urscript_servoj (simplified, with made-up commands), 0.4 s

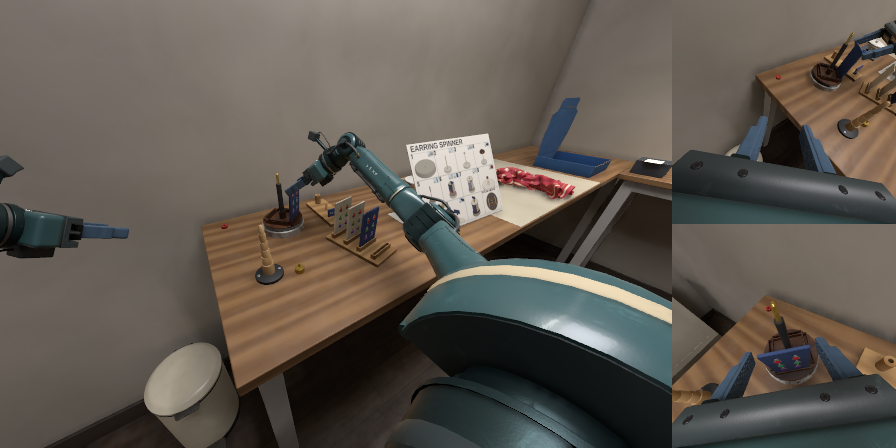R joints 66 53 -31 57 -91 71 -41, 652 -454 1019, 69 42 -59, 51 -86 0, 84. L joints 70 3 -28 60 -119 74 -29, 670 -24 1041, 40 -72 -57, -87 -49 0, 45. Torso joints 329. Base. Head -45 31. Camera 93 -64 1281, 61 -61 -51, -71 -70 0
right: servoj([1.1436, 0.9256, -0.5377, 0.9949, -1.5861, 1.2312, -0.7163])
right: rq_move(61)
left: servoj([1.2177, 0.0504, -0.4955, 1.0464, -2.0736, 1.2928, -0.5040])
left: rq_move(151)
set_torso([0.329])
set_base([0.000, 0.000, 0.0000])
set_head([-0.7895, 0.5363])

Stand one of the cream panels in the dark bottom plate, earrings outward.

right: servoj([1.0391, 1.0791, -0.4891, 1.1917, -1.5412, 1.2147, -0.5921])
right: rq_move(54)
left: servoj([1.2176, 0.0505, -0.4956, 1.0474, -2.0738, 1.2931, -0.5034])
set_base([0.000, 0.000, 0.0002])
set_head([-0.7876, 0.5366])
